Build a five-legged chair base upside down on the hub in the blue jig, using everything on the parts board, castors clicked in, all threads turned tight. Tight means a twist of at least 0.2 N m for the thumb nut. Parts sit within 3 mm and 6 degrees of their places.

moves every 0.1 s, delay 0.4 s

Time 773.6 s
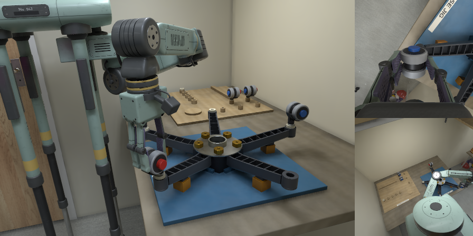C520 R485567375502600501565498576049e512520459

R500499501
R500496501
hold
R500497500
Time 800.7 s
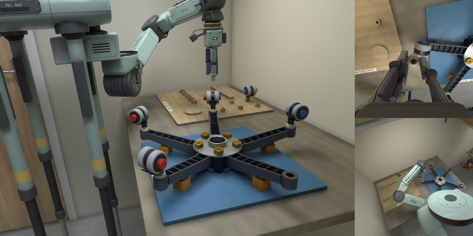C520 R534545493500600501507501400023e479507561

R516514435e547511451
R515514437e542513449
R515515436e533507446
R515514436e525503445
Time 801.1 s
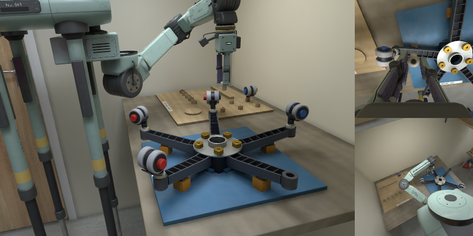C520 R540548465499600501507501400023e505508545

R515514435e521504442
R516515436e517506442
R516516436e514509439
R516516437e509511439
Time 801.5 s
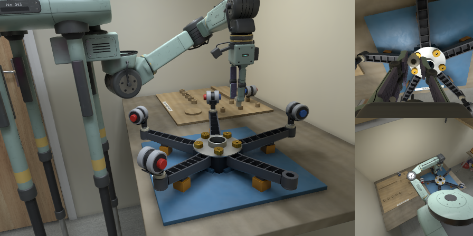C520 R547554437499600501507501400023e523511521

R516516435e503513437
R515515439e498513438
R514514446e494514443
R511511458e493512454
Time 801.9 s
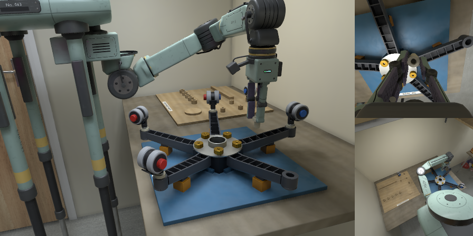C520 R553560409499600501507501400023e531513494

R508508473e494508471
R506504485
hold
hold
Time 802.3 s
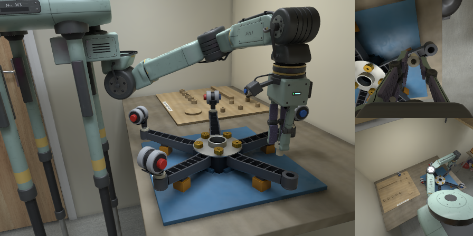C520 R559567382499600501507501400023e531519466

hold
hold
hold
R500503499
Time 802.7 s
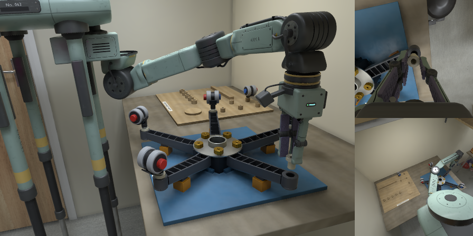C520 R561569374500600501507501400023e529522457

R499506499
R499507499
R499506499
hold
hold
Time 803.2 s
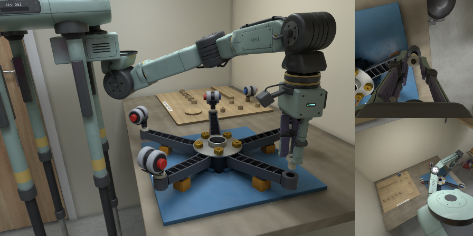C520 R561569374500600500507500400023e529522457

hold
hold
R500502500
R500503500
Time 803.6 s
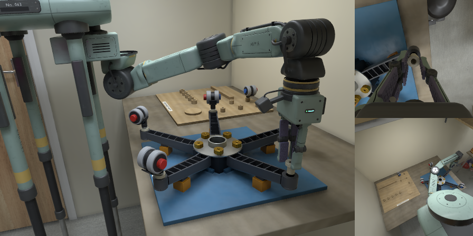C520 R561572374500600500507500400023e530523458

R500506500
R500508500
R500509500
R500510500499500500500
R500509500
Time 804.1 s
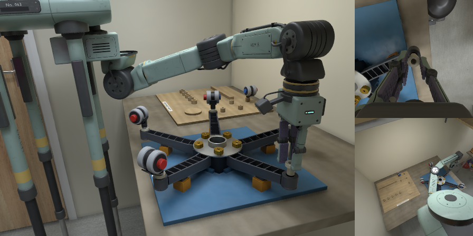C520 R561572374500600500507500400023e530523458

R500506500
R500502500
hold
hold
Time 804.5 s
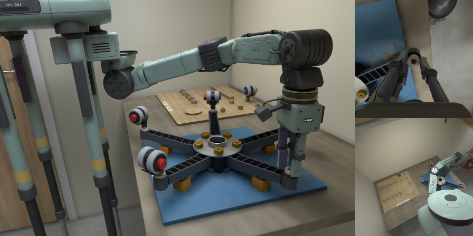C520 R561577374500600500507500400023e531525459

R500500500500500500540
hold
hold
hold
hold
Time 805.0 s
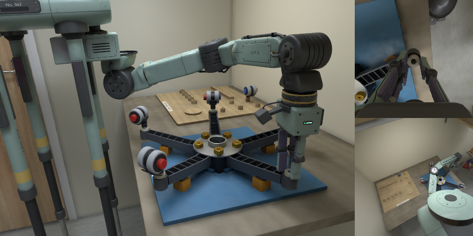C520 R561578374500600500507500400023e531526459

hold
hold
hold
R500498500
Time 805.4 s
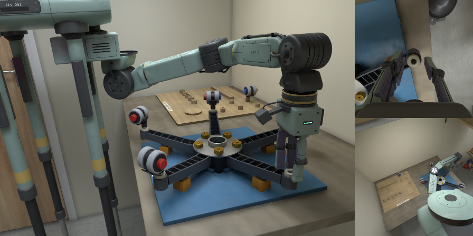C520 R561578374500600500507500400047e531526459

R500495500
R500490503
R501484508e499489506
R503482519500499500500e501485517
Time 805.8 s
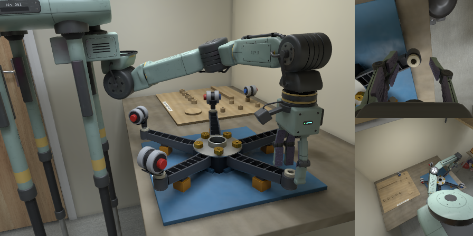C520 R561578374500600500507500400063e531526459

R505485532
R507489545500499500500
R508492556501498500500
R509495560501498501500e503493556
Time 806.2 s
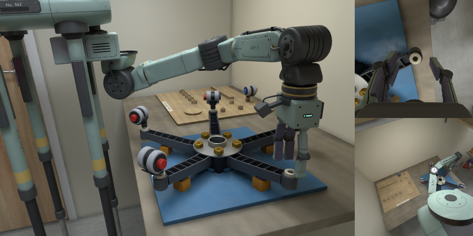C520 R561573375500600500507500400063e531523460

R509496563501498501500e499493557
R509497563e495495556
R509497564501498501500e492497555
R509497563e489499553
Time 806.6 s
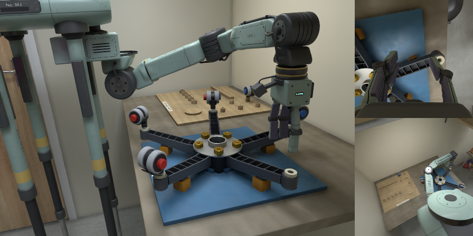C520 R564568394501600500510500400063e533519479

R509498562500498500500e486500550
R510499562501498500500e484501547
R510499564501498501500e482502544
R509499562501498501500e481503541
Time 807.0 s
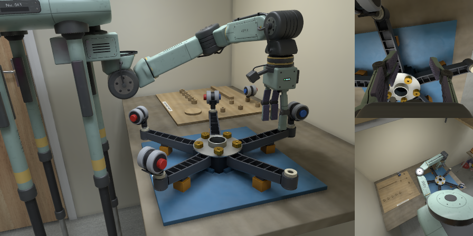C520 R567566422501600500512500401063e531517504

R509500564501498501500e479505540
R509501563501498500500e478504536
R510501562501498500500e477503532
R509501561501498500500e478505529
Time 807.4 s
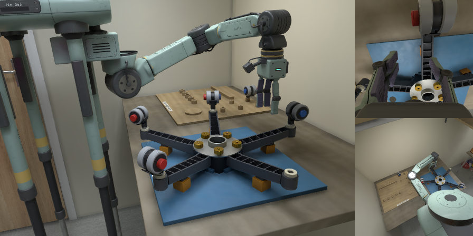C520 R571566449501600500515500401063e524517526

R509502562501498500500e479505526
R509503564501498500500e479506524
R509504563500498500500e480507522
R509504562500498500500e483506518
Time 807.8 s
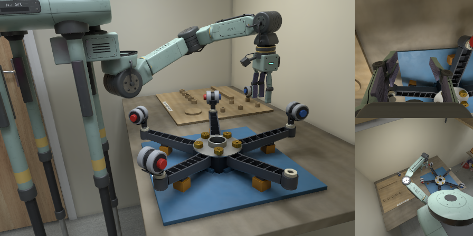C520 R575566478500600501518501402063e514519542

R509504561501498500500e485505514
R509505561501498500500e487506512
R509505563501498500500e490506510
R509505561501498500500e493505507
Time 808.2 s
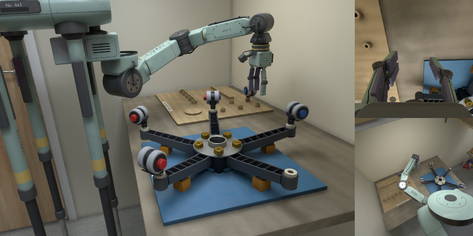C520 R579567506500600501521501402063e504522553

R509506562501498500500e495506505
R509507559501498500500e499506502
R508508551e502506500
R507506539501499499500e504504499
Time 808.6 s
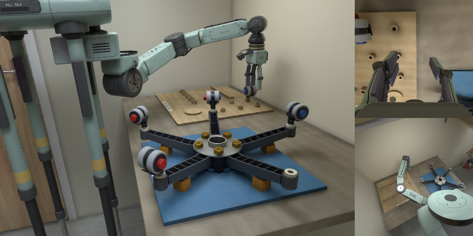C520 R583569533500600501524501403063e498525559

R505504525501499499500
R502503513
R501502504
hold
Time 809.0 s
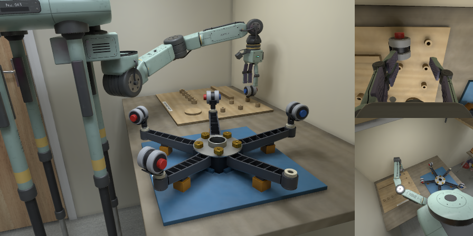C520 R586572559499600501526501404063e498528560

hold
R500504499501500500500
R500508498
R501515498
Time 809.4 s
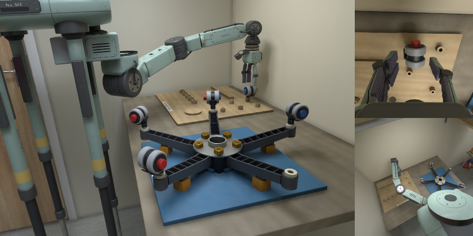C520 R587573566500600502527502404063e499529560

R501518499
R500515499
R500510499
hold
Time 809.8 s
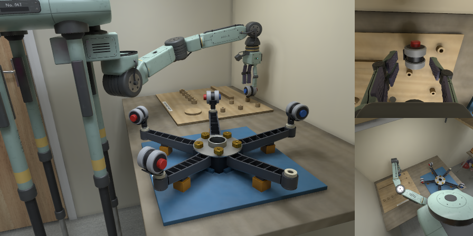C520 R587575566500600503527503404063e498530560

R500501500
hold
hold
R500500500500501500460
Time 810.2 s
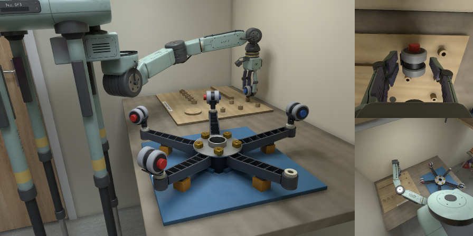C520 R587582565500600503527503404063e498533561

R500500500500501501460
R500500500500500501460
R500500500500500500460
R500500500500500500460
R500500500500500500490
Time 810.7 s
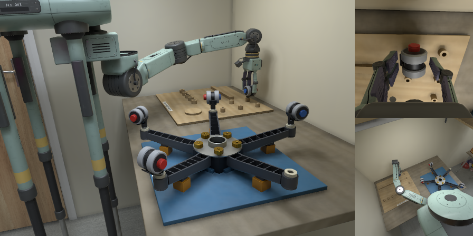C520 R587582565500600503527503404063e498534562

R500500500501500500490
R500500500500500500490
hold
hold
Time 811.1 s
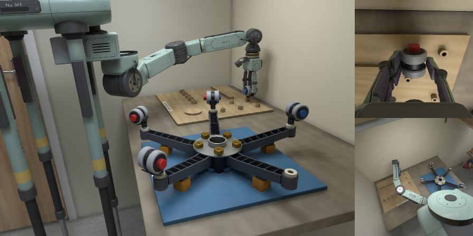C520 R587582565499600503526503404049e498534561

R500498500
R500495500
R500490500
R500485500e500489497
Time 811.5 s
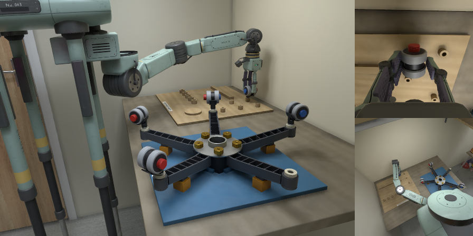C520 R587582565499600503526503404049e498534561

R500481496
R499479489500499500500
R497480477
R495483463500498500500
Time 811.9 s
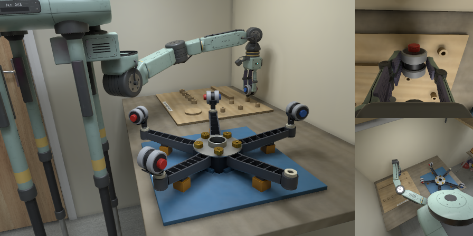C520 R587580565499600503526503404049e499533561

R494486451500498500500e497490498
R492488443500498500500e500489496
R492489440499497500500e505490493
R492489437499497500500e509490490
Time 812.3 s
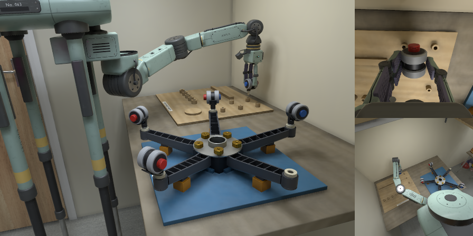C520 R587571560499600503527503404049e499528560

R492489437499498501500e512490487
R492490437499498501500e514491485
R492491436499497500500e516492483
R492491438499497500500e517490480
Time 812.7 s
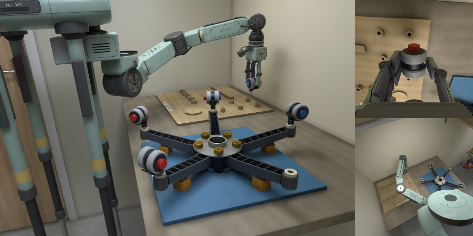C520 R584566536500600503531503405049e499523558

R492491438499498500500e518491478
R492492438499498500500e519492475
R492492437499497500500e520490471
R492493438499497500500e520491469
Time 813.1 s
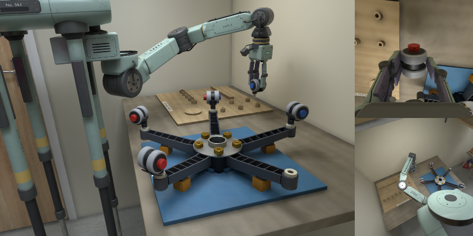C520 R580561508499600503535503406049e505519552

R492493438499498500500e520492466
R492494438500498500500e520493463
R493494437500497500500e518493460
R492495438499497499500e516494459
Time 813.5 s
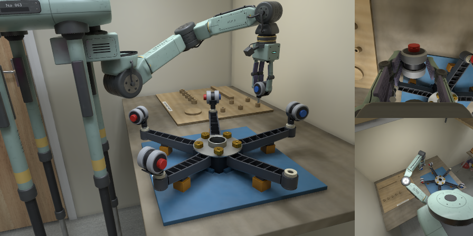C520 R577558481499600502539502408049e513514540

R492496437499497499500e515496456
R492496438499498500500e513497453
R492497438499498500500e511498451
R492498438499497499500e508499449
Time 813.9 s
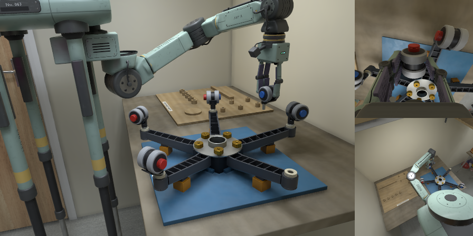C520 R574555453499600502542503409049e522511523

R492498438499497499500e505501446
R492498437499498499500e502503443
R493498438499498499500e498504441
R492499438499497499500e494505438
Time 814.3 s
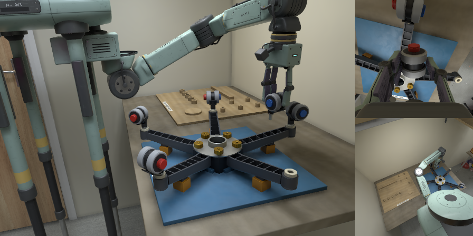C520 R570554425499600502546502411049e528509502

R492499441e489507439
R494500448499498499500e486508443
R496500459e485508453
R498500473500499499500e486506469
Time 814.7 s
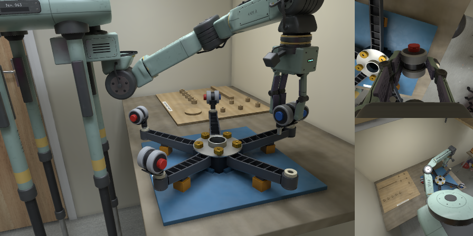C520 R567553397499600501549501413049e529511476

R499500487
R500500496
hold
hold
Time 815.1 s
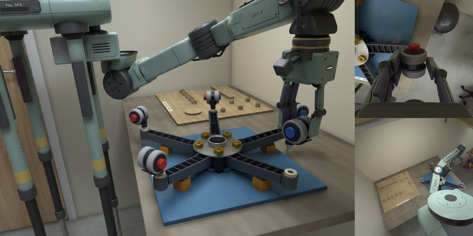C520 R564553374499600501552501415049e523514451

hold
R501502500
R501505500
R501508500499500500500
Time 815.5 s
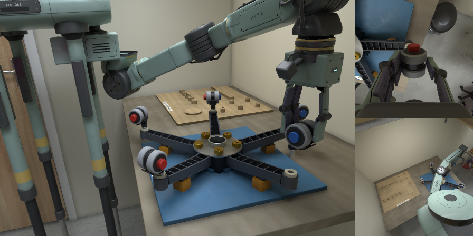C520 R563553370500600501552501415049e521515446

R500509501
R500510501
R500510500
R501509500
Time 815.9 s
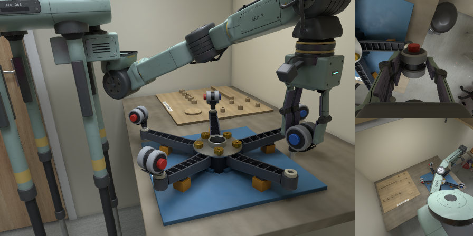C520 R563554370500600501552501415049e522516446

R501506500
R500503500
hold
hold
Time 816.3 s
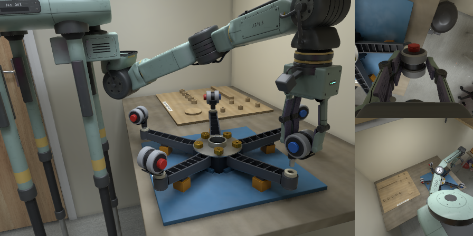C520 R564559370500600500552500415049e524517449

R500501500
R500503500
R500505500
R500506500
R500506500
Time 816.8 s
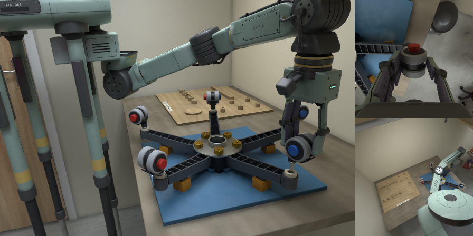C520 R564560370500600500552500415049e525518450

R500504500
R500502500
hold
hold
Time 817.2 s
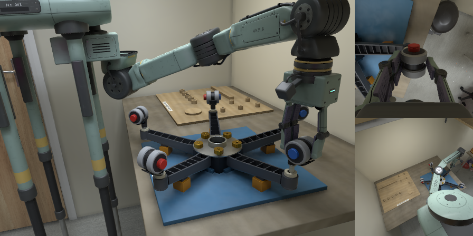C520 R564562370500600500552500415049e525519450

R500502500
R500504500
R499505500
R498504499
R498505499
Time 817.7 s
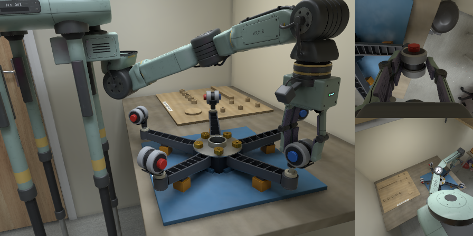C520 R564564370500600500552500415049e526520450

R499506499e500500503
R500509500e501500503
R500513500
R500517499
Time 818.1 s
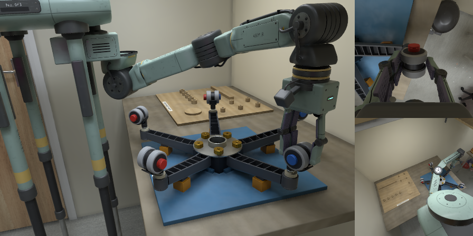C520 R563566370500600500552500415049e526521451

R500520500
R500522500
R500524500
hold
